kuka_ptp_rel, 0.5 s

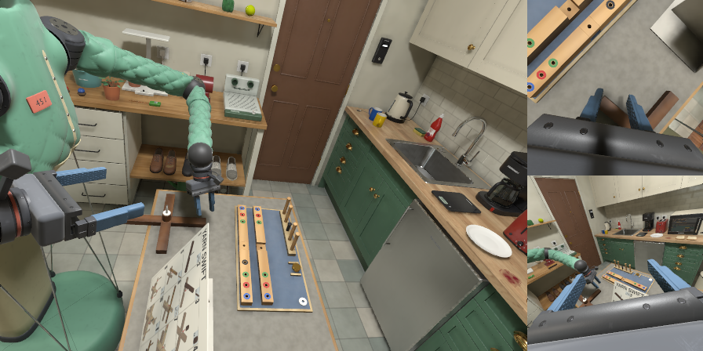R joints -28 52 57 143 -70 53 -22, 464 -419 530, 70 69 -18, 71 -71 5, 110. L joints 65 40 -89 123 -125 68 29, 608 6 114, 20 -31 -93, -83 -55 0, 42. Torso joints 847. Camera 613 -803 872, 17 81 -57, 98 -6 21

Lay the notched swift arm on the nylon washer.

R: PTP_REL {A1 -0.01, A2 -0.06, A3 0.09, A4 0.08, A5 0.01, A6 0.04, A7 0.04}
L: PTP_REL {A1 2.81, A2 -4.58, A3 0.73, A4 -16.31, A5 14.37, A6 -7.05, A7 -29.07}
